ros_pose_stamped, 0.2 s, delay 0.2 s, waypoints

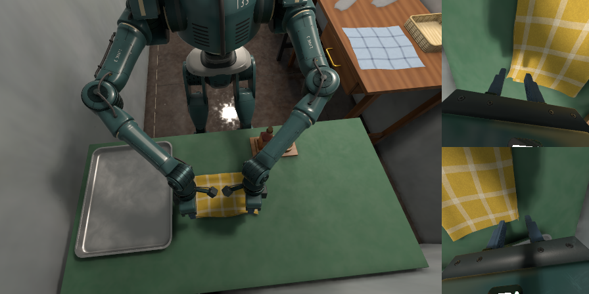R 605 -163 57, 29 0 -96, 95 5 29, 40. L 611 45 52, 28 -1 -96, -95 12 -28, 40. Base. Camera 714 -54 796, -42 2 -91, 11 99 -2
right_pose: {position: {x: 0.6053, y: -0.1627, z: 0.0569}, orientation: {x: 0.682, y: 0.716, z: 0.101, w: 0.109}}
right_gripper: {position: 0.0404}
left_pose: {position: {x: 0.6108, y: 0.0450, z: 0.0520}, orientation: {x: -0.655, y: 0.742, z: -0.100, w: 0.103}}
left_gripper: {position: 0.0396}
base: {forward: 0.0000, left: 0.0000, turn_left: 0.000}

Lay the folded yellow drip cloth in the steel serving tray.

right_pose: {position: {x: 0.5092, y: -0.1604, z: 0.0483}, orientation: {x: 0.689, y: 0.723, z: 0.028, w: 0.026}}
left_pose: {position: {x: 0.5137, y: 0.0503, z: 0.0444}, orientation: {x: -0.661, y: 0.750, z: -0.020, w: 0.020}}
base: {forward: -0.0002, left: -0.0004, turn_left: -0.001}
